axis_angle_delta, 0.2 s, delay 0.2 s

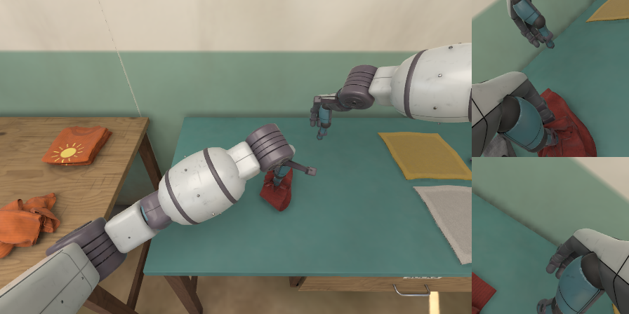R 830 -288 947, 0 0 -100, 100 -1 0, 49, tips 21 23 153, 30 93 155, 5 93 154. L 653 -136 892, 0 -1 -100, -93 37 0, 1, tips 19 -44 154, 28 -65 155, 6 -65 155. Base. Head 0 46. Camera 189 0 1460, 70 0 -72, 0 -100 0

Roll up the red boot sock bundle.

right position: 0.0 -0.7 0.0; rotation: -0.46 -0.72 0.52 0.1; gripper: 5.0; thumb: 0.0 0.0 0.0; index: 0.0 0.0 0.0; middle: 0.0 0.0 0.0
left position: 1.9 -0.7 -0.8; rotation: 0.06 -0.04 1.00 6.1; gripper: 0.0; thumb: 0.5 -2.5 -0.8; index: 0.0 1.7 -0.7; middle: 0.0 0.7 -0.3
base: 0.0 0.0 0.0
